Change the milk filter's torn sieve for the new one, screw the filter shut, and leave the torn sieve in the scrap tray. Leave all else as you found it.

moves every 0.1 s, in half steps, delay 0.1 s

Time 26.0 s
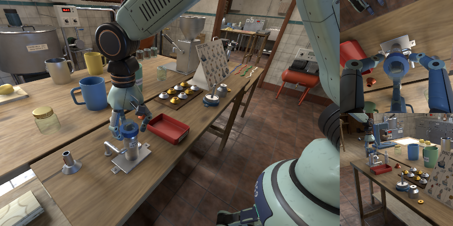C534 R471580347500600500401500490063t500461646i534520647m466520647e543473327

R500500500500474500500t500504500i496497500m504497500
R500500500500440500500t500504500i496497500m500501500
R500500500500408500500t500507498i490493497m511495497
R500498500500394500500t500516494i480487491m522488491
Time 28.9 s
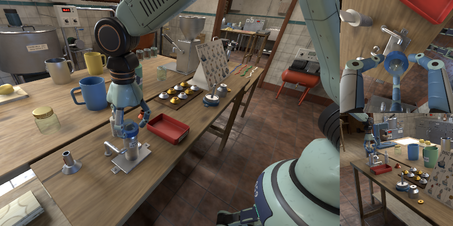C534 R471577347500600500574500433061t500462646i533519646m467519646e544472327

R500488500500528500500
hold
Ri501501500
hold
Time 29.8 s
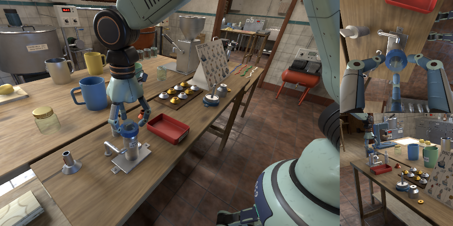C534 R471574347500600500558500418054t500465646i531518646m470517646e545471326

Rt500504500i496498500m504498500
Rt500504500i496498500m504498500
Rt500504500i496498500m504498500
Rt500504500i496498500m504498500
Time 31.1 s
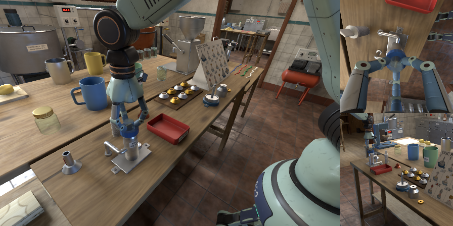C534 R471574347500600500558500418029t500476646i519511646m481511646e545471326

R500490500500492500500
R500488500500480500500
R499490499500472500500
R497490500500466500500
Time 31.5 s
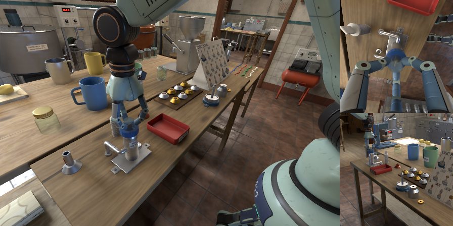C534 R471573347500600500563500423028t500477646i519511646m482511646e545471326

R499486501500466500500
R500464500500480500500t500511495i486492493m514492493
R500440497500498500500t500512494i485489492m517491491
R501436490500514500500t500513494i484489491
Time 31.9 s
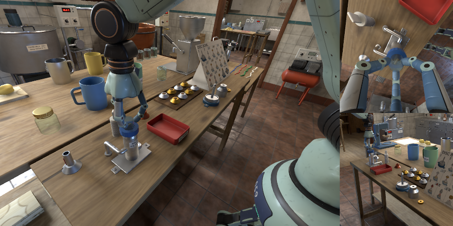C534 R471569347500600500578500438028t500477646i519512646m481510646e547470326

R496444480500524500500
R492476461499528499500t500514494i483489491m517491491
R490510445499530499500
R490542434501532499500
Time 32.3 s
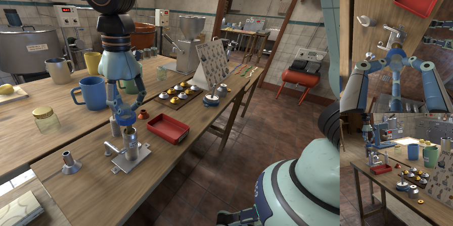C534 R470558342500600500568500427028t500477646i519512646m482510646e550468323

R490564431500530500500
R490576434500528500500
R489580438500530500500
R490584442500530500500
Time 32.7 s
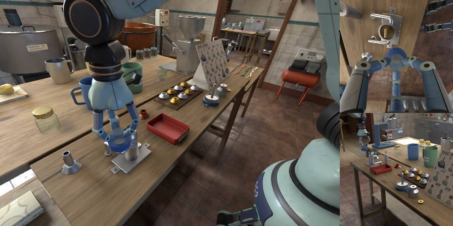C534 R468571328500600500550500413028t500477646i519512646m482510646e545470319

R492588447500530500500
R494588454500530500500
R495584461499528501500
R497572476499518501500i484488491
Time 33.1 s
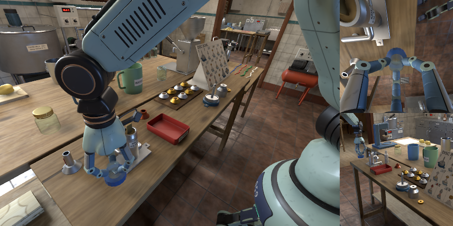C534 R465590316501600500528500404028t500477646i519512646m482510646e536477315

R499556489500510500500
R500538497
R500526500t500511495i486490492m514493493
R501514501t500509496i489491494m511494495
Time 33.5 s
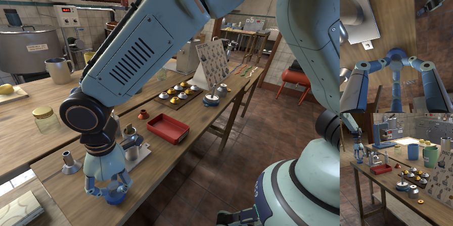C534 R465602312501600500519500402028t500477646i519511646m482510646e530483314

hold
Rt500511496i486490493m512493494
Rt500513495i485490492m514492493
Rt500510496i487492494m512494494
Rt500503499i496497499m504498499
Rt500499500i501500500m499500500
R500502500t500497500i503501500m497501500
Rt500495500i504502500m496502500
Rm497502500
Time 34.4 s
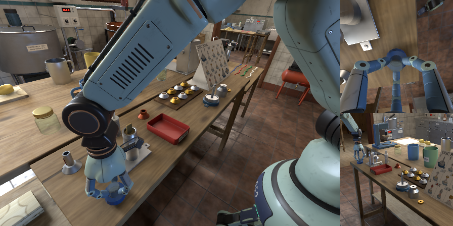C534 R465604312500600500519500402032t500475646i521512646m481511646e529484314

R500494500t500499500m496503500
R500472503500502500500t500499500i502501500
R500446506500508500500t500499501m497502501
R502424518500520500500i502501501
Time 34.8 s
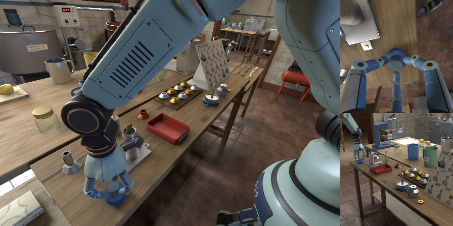C534 R465602312500600500519500402040t500472646i524514646m476514646e530483314

R507412534500532500500
R509408549500538500500t500499500m499500500
R510412560500538500500
R509416568500538500500
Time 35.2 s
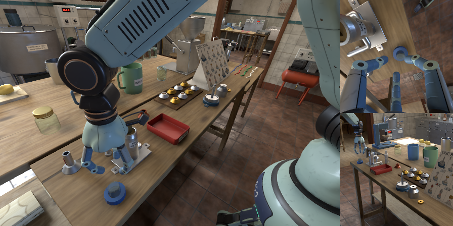C534 R466583319500600500497500400043t500471647i526515647m475515647e539474317

R512420573501540499500
R514432580501540499500
R514450580500538500500
R512482570500538500500
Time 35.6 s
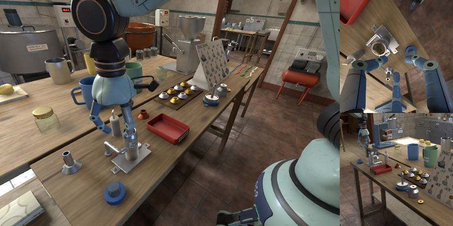C534 R469566335499600500468500405044t500470646i526515647m474515647e547469322

R508516553501538499500
R504550531501528499500
R503566514501518499500
R502558504500510500500
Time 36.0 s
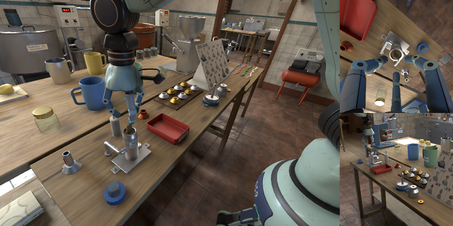C534 R471568347500600500445500417044t500470646i526515647m474515647e547470326

R500538500
R501520499
hold
hold
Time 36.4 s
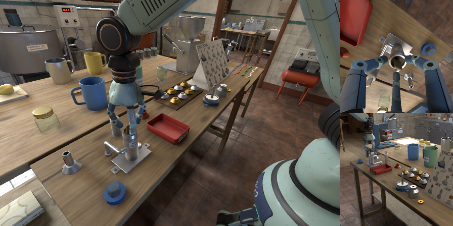C534 R471577348500600500441500419044t500470646i526515647m474515647e544472327

R500500500
hold
Ri496498501m504498501
Ri494497500m505497501
Ri494497499m505497500
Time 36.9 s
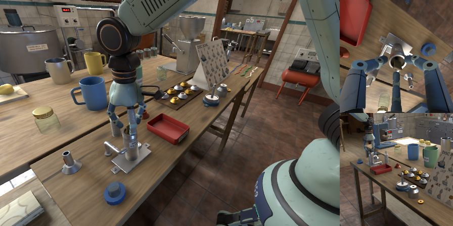C534 R471577348500600500441500419042t500470646i525514648m476514647e544472327

Ri493496499m507496499
Ri493496498m507496498
Ri494496498m507496498
Ri493496498m507496498
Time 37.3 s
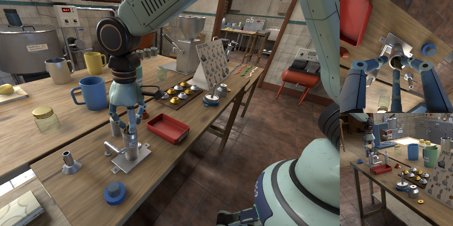C534 R471577348500600500441500419030t500470646i516509646m483510646e544472327

Ri494497498m506497498
Ri494497498m506497498
Ri494497498m506497498
Ri494497498m506497498
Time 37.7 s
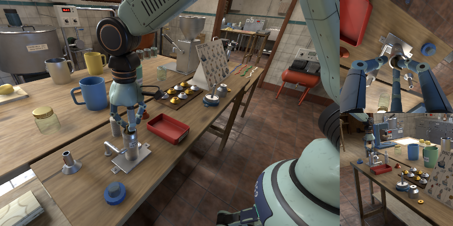C534 R471577348500600500441500419020t500470646i510506644m490506644e544472327

Rm506497498
Ri494498499m507497498
R500488500i493498498
R500468500i493499498
R500444500m507499497
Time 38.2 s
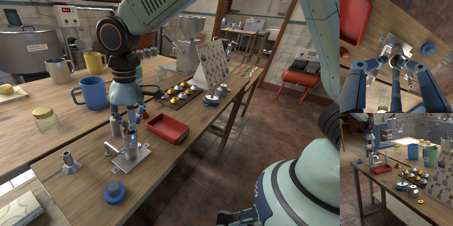C534 R471576348500600500441500419017t500470646i509504645m491504645e544472327

R500422500
R499406501
R499402501
R500414500
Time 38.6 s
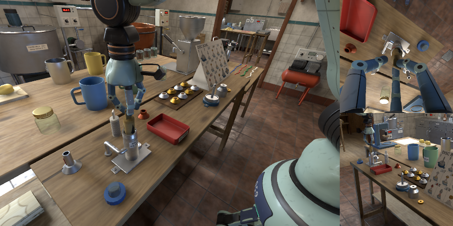C534 R471560348499600500441500419017t500470646i509504645m491504645e550468325

R500434500
R506464508
R518490522
R532512540
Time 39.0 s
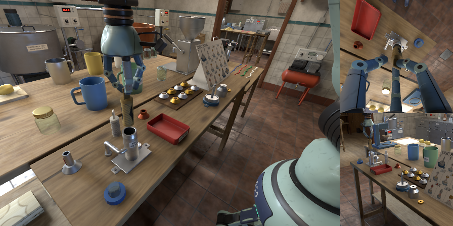C534 R472546348500600500441500419017t500470646i509504645m491504645e553466325

R548530557
R557540568
R560544571
R561548572
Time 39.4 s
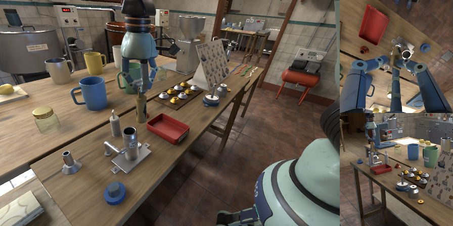C534 R482551360500600500441499419017t500470646i509504645m491504645e558464328

R560552574
R558552569
R556552567
R545546555
